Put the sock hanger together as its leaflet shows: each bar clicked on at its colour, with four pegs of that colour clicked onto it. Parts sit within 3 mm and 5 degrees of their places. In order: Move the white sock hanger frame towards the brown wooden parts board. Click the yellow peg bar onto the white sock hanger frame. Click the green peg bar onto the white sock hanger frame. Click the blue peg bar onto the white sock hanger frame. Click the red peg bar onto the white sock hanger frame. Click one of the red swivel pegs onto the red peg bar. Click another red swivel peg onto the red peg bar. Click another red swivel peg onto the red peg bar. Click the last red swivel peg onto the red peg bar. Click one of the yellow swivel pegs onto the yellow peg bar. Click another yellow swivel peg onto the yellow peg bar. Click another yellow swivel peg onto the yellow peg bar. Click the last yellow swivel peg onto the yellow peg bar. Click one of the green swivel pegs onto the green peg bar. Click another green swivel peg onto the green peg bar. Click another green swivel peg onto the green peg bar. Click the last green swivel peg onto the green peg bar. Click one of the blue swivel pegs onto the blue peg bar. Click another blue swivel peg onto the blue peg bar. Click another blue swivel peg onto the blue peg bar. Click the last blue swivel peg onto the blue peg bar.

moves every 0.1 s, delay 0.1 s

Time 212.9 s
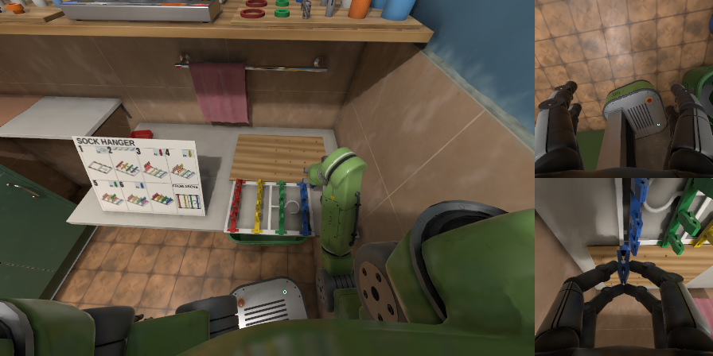C554 R541628340502585553400500504011t519487645i518513645m482505642r482495642e545631254 L389693220500600500523500597126t518574647i518426647m482426647r482574647e464633235 E488554

R488510449e516495443
R489518455e524493441 Le500499500
R492524468e525493451 Le500498500
R496527482
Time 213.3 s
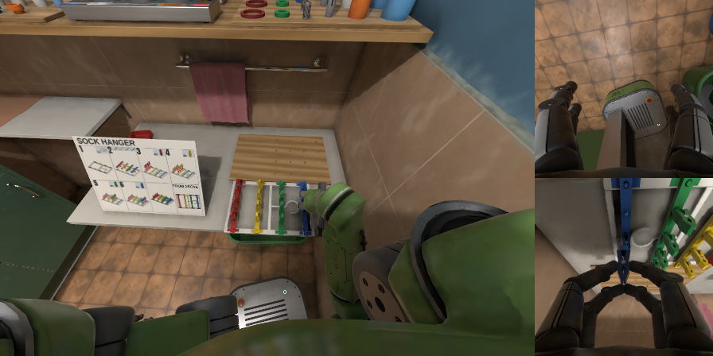C554 R536631319502585553400500504011t519487645i518513645m482505642r482495642e551629231 L389694220500600500523500597126t518574647i518426647m482426647r482574647e464633235 E488554

R498525492
R499520498e507498485
R500512500e504496490
Re501497495
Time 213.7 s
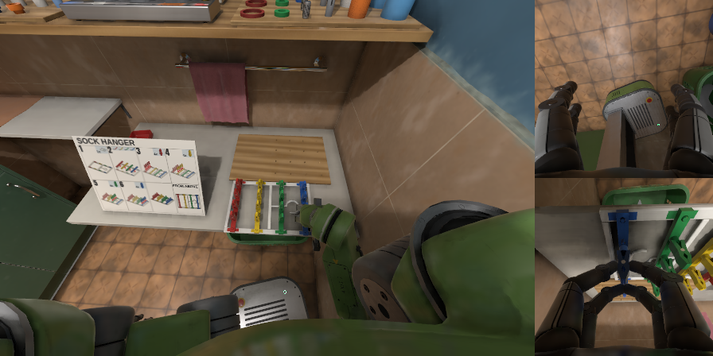C554 R534641314502585552400500504011t519487645i518513645m482505642r482495642e557629221 L389693220500600500523500597126t518574647i518426647m482426647r482574647e464632235 E488554

hold
Rt499526485i500465480
hold
hold
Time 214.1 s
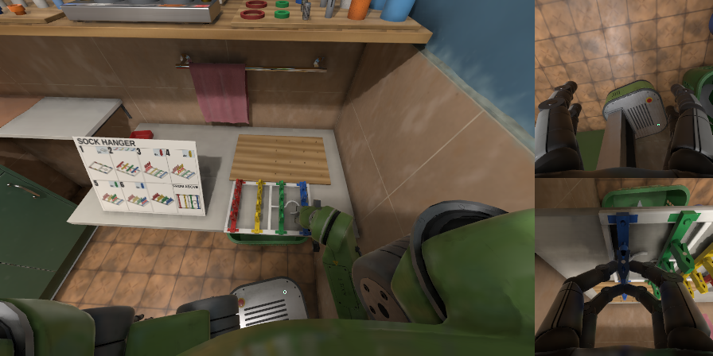C554 R535643314502585552400500504011t519487645i518513645m482505642r482495642e557629220 L389694220500600500523500597126t518574647i518426647m482426647r482574647e464632235 E488554

R500500501
hold
hold
Rt501525486
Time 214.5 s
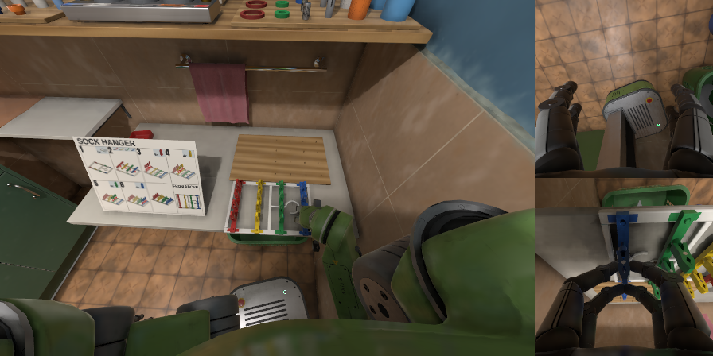C554 R535643314502585552400500504011t518487645i518514646m482505642r482495642e557629220 L389694220500600500523500597126t518574647i518426647m482426647r482574647e464632235 E488554

hold
hold
R501500501500501502500
R502501501499501504500
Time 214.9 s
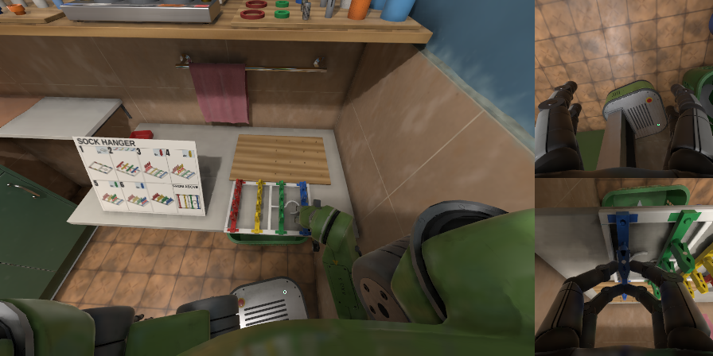C554 R535643314502585552400500504011t519487645i518514646m482505642r482495642e557629220 L389694220500600500523500597126t518574647i518426647m482426647r482574647e464632235 E488554

R501503500499501503500
R500506500
R500509500
R501511500
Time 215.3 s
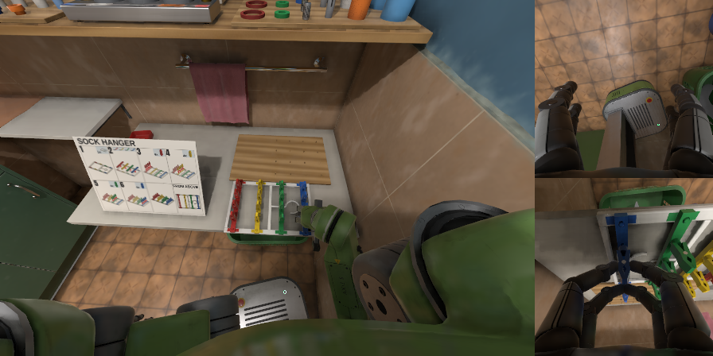C554 R535644314500586551400496505011t519487645i518514646m482505642r482495642e555629219 L389694220500600500523500597126t518574647i518426647m482426647r482574647e464632235 E488554

R500513500e501497492
R500515500e502495492 Le500503500
R500513500e501497494
R500509500t500524487i500463478
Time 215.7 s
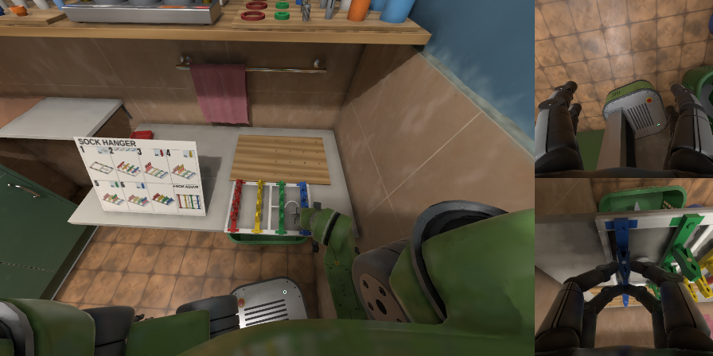C554 R535647315500586552400496505011t518488644i518514645m482505642r482495642e556629217 L389694220500600501523499597126t518574647i518426647m482426647r482574647e464633236 E488554

R500501500
R501494500
R501493501
hold
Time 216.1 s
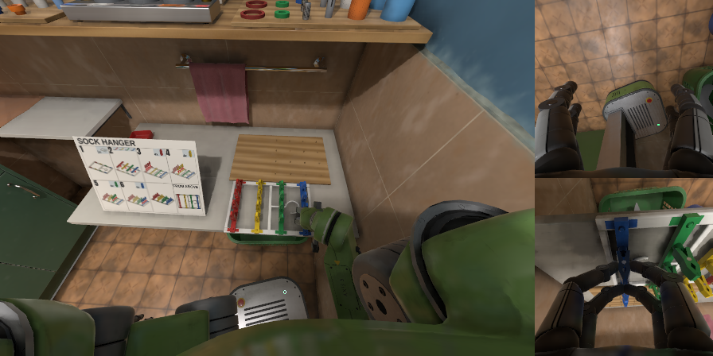C554 R535646314499586551400496505011t518487645i518514646m482505642r482495642e556628217 L389694220500600500523500597126t518574647i518426647m482426647r482574647e464633235 E488554

hold
hold
hold
hold
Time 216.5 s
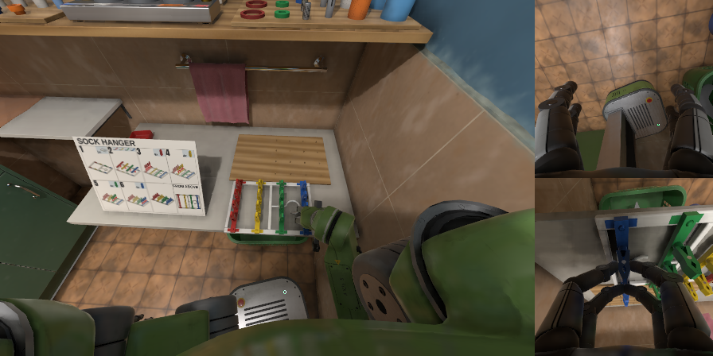C554 R535645314500586551400496505011t518487645i518514646m482505642r482495642e556628218 L389694220500600500523500597126t518574647i518426647m482426647r482574647e464633235 E488554

R500501500t500513495i500480491m500486493r500514493
R500502500t500501500i500499500m500499500r500501500
Rt500499500i500501500m500501500r500499500
R500497499t500499499i500501499m500501499
R500487499t500499499i500501499m500501499r500499499
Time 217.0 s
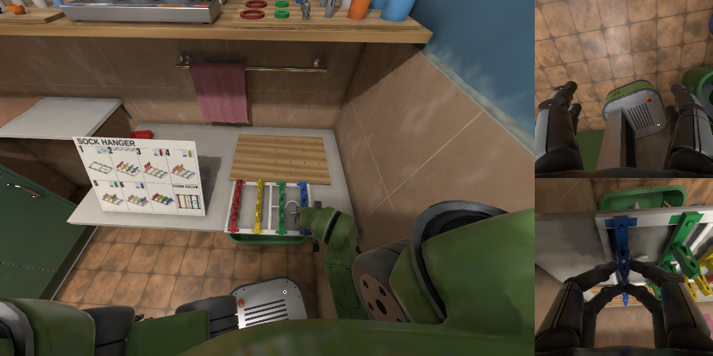C554 R535646314500586551400496505015t519485646i518516646m482507643r482493643e556628218 L389694220500600500523500597126t518574647i518426647m482426647r482574647e464633235 E488554

R499476501t500498500i500502500m500502500r500498500
R495466506t500491501i500509501m500513502r500487502
R490460512500499499500t500485501i500514501m500520503r500480503
R486458518501499498500t500481501i500518500m500524503r500476503
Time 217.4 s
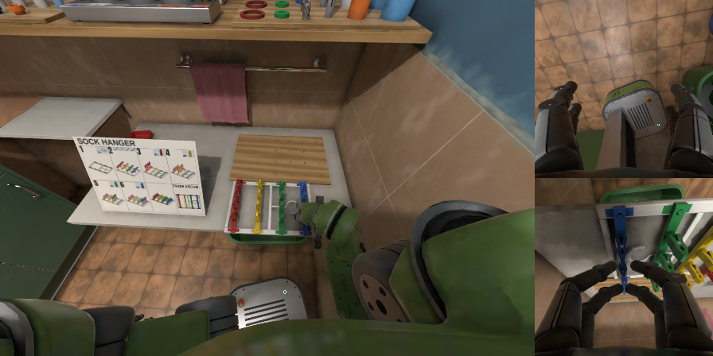C554 R534637315500586551400496505021t519481645i518519646m482511643r482489643e554627223 L389694220500600500523500597126t518574647i518426647m482426647r482574647e464633235 E488554

R484460521501499497500i500514500m500519502r500481502
R485467518m500512501r500488501
R489475514i500504500
R494486507501500500500t500499500
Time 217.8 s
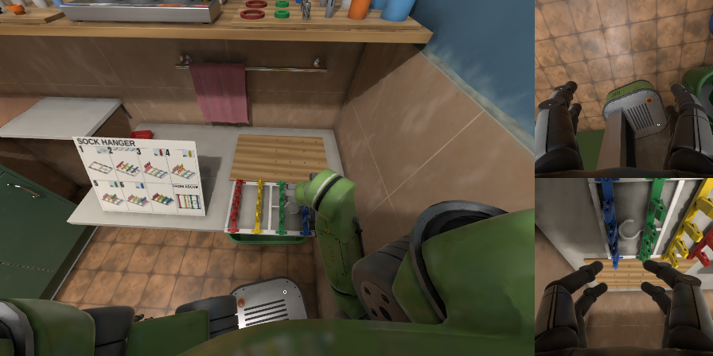C554 R528621323502586552400500504057t519463646i518536646m482535647r482465646e551619239 L389694220500600500523500597126t518574647i518426647m482426647r482574647e464633235 E488554

hold
Rm500501500r500499500
hold
hold
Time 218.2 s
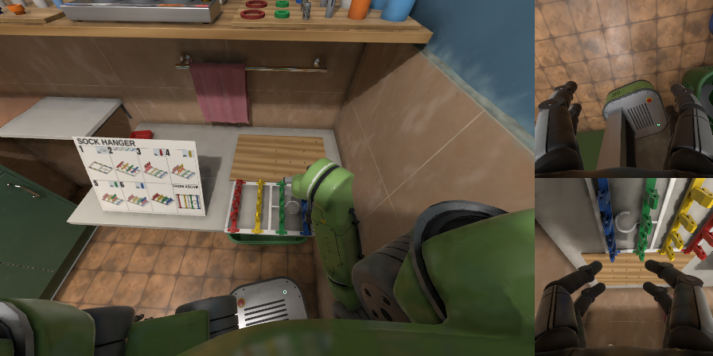C554 R526617325502585552400500504059t519462646i518538646m482537647r482463646e550617242 L389694220500600500523500597126t518574647i518426647m482426647r482574647e464633235 E488554

hold
hold
hold
hold
